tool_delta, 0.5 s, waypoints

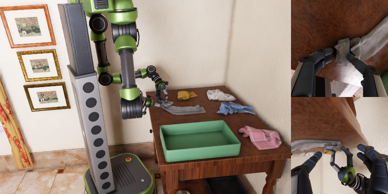R 25 718 1352, 40 56 72, -87 0 49, 89, tips 0 -54 146, 12 52 147, -12 53 147. L 95 741 1461, 18 96 -23, 60 -29 -74, 34, tips 0 26 146, 12 -25 147, -12 -25 147. Base. Camera 1542, -2 43 90, 100 5 0

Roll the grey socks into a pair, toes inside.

R500499500500500500499t500500500i500500500m500500500 L500498518493500500490t500495500i500505500m500506500 B499499500
